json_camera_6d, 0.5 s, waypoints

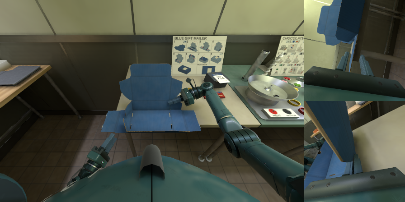R 107 6 632, -92 34 21, -1 -54 84, 2. L -193 184 539, 38 -66 65, -1 70 71, 34. Base. Head 0 46. Camera 515, 0 -70 -72
{"right": {"position": [0.107, 0.006, 0.632], "rotation": [-0.400, -0.768, -0.501, -0.007, -0.544, 0.839], "gripper": 0.002}, "left": {"position": [-0.193, 0.184, 0.539], "rotation": [0.927, 0.277, -0.254, -0.014, 0.702, 0.712], "gripper": 0.034}, "base": [0.000, 0.000, 0.000], "head": [-0.001, 0.798]}

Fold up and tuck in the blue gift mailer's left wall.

{"right": {"position": [0.107, 0.010, 0.635], "rotation": [-0.407, -0.764, -0.500, -0.003, -0.547, 0.837], "gripper": 0.000}, "left": {"position": [-0.177, 0.154, 0.568], "rotation": [0.930, 0.272, -0.249, -0.015, 0.702, 0.712], "gripper": 0.034}, "base": [0.000, 0.000, 0.000], "head": [-0.001, 0.797]}
